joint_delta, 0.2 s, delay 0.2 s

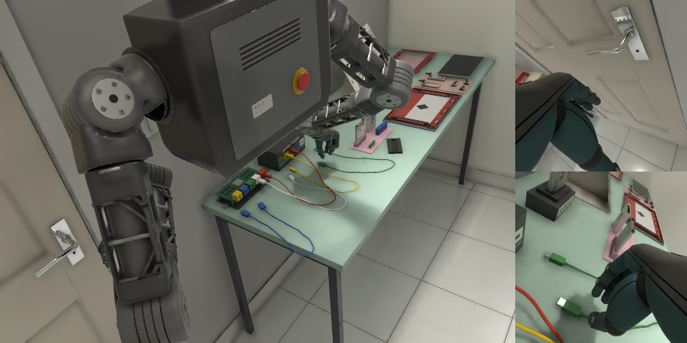R joints -34 36 3 92 -5 -64 113, 234 -574 70, 7 0 -100, -5 -100 0, 19, tips 15 29 124, 24 64 125, 6 63 125, -10 40 66. L joints -30 21 -31 134 -36 -97 87, 262 215 237, 0 0 -100, -58 -82 1, 96, tips 15 12 123, 21 -106 124, 4 -106 125, -13 -107 122. Torso joints 624. Base. Camera -534 493 949, 60 -56 -58, -74 -65 -14

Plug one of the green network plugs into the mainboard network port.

R548497483452500509485508t500496500i500504500m500504500r500500499 B500500500
